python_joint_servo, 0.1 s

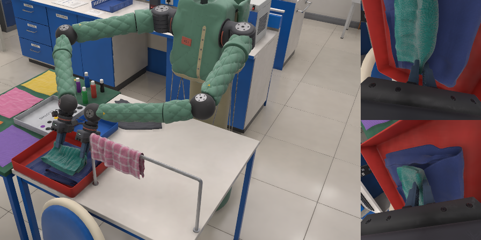R joints 81 51 -100 95 59 -56 -34, 896 -331 71, 45 1 -89, -89 0 -45, 11. L joints 76 8 -94 77 51 -74 159, 894 -181 72, 45 0 -89, -88 14 -45, 9. Torso joints 731. Base. Camera 1940 863 1242, -74 -38 -56, -48 87 4
right.servo_j([1.408, 0.898, -1.745, 1.663, 1.031, -0.972, -0.599])
right.gripper.move(0.011)
left.servo_j([1.326, 0.134, -1.634, 1.349, 0.884, -1.284, 2.776])
left.gripper.move(0.009)
torso.move(0.731)
base.move(0.000, 0.000, 0.000)

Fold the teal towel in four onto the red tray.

right.servo_j([1.411, 0.902, -1.756, 1.674, 1.110, -1.022, -0.635])
right.gripper.move(0.007)
left.servo_j([1.317, 0.134, -1.629, 1.359, 0.959, -1.316, 2.739])
left.gripper.move(0.006)
torso.move(0.730)
